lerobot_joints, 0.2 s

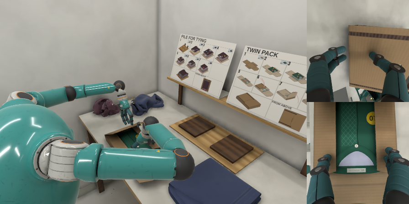R joints 80 64 -68 114 -97 55 -103, 467 -84 54, 13 45 -88, 98 -19 4, 126, tips 0 -75 145, 12 73 147, -12 73 147. L joints 78 48 -49 78 -87 84 -61, 559 126 65, -7 -41 -91, -19 -89 41, 55, tips 0 36 144, 12 -36 145, -12 -36 146. Torso joints 440. Base. Camera -79 -715 757, 63 62 -47, 70 -72 -1
{"right_j1.pos": 80.2, "right_j2.pos": 64.0, "right_j3.pos": -68.3, "right_j4.pos": 114.2, "right_j5.pos": -96.7, "right_j6.pos": 55.1, "right_j7.pos": -102.7, "right_grip.pos": 100, "right_thumb_x.pos": 0.0, "right_thumb_y.pos": -75.2, "right_thumb_z.pos": 145.4, "right_index_x.pos": 11.5, "right_index_y.pos": 73.0, "right_index_z.pos": 146.8, "right_middle_x.pos": -11.5, "right_middle_y.pos": 72.8, "right_middle_z.pos": 146.9, "left_j1.pos": 77.9, "left_j2.pos": 48.5, "left_j3.pos": -48.8, "left_j4.pos": 77.8, "left_j5.pos": -87.0, "left_j6.pos": 83.6, "left_j7.pos": -61.2, "left_grip.pos": 44, "left_thumb_x.pos": 0.0, "left_thumb_y.pos": 35.9, "left_thumb_z.pos": 144.2, "left_index_x.pos": 11.5, "left_index_y.pos": -36.2, "left_index_z.pos": 145.5, "left_middle_x.pos": -11.5, "left_middle_y.pos": -36.0, "left_middle_z.pos": 145.6, "t1.pos": 439.9, "forward.pos": 0.0, "left.pos": 0.0, "turn_left.pos": 0.0}

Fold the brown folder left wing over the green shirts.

{"right_j1.pos": 80.0, "right_j2.pos": 63.8, "right_j3.pos": -68.4, "right_j4.pos": 113.8, "right_j5.pos": -96.7, "right_j6.pos": 55.1, "right_j7.pos": -103.0, "right_grip.pos": 100, "right_thumb_x.pos": 0.0, "right_thumb_y.pos": -73.1, "right_thumb_z.pos": 146.4, "right_index_x.pos": 11.5, "right_index_y.pos": 73.1, "right_index_z.pos": 147.0, "right_middle_x.pos": -11.5, "right_middle_y.pos": 71.8, "right_middle_z.pos": 146.9, "left_j1.pos": 76.9, "left_j2.pos": 48.0, "left_j3.pos": -48.8, "left_j4.pos": 76.9, "left_j5.pos": -86.9, "left_j6.pos": 82.7, "left_j7.pos": -62.5, "left_grip.pos": 57, "left_thumb_x.pos": 0.0, "left_thumb_y.pos": 47.1, "left_thumb_z.pos": 144.2, "left_index_x.pos": 11.5, "left_index_y.pos": -43.0, "left_index_z.pos": 145.2, "left_middle_x.pos": -11.5, "left_middle_y.pos": -42.8, "left_middle_z.pos": 145.7, "t1.pos": 439.9, "forward.pos": 0.0, "left.pos": 0.0, "turn_left.pos": 0.0}
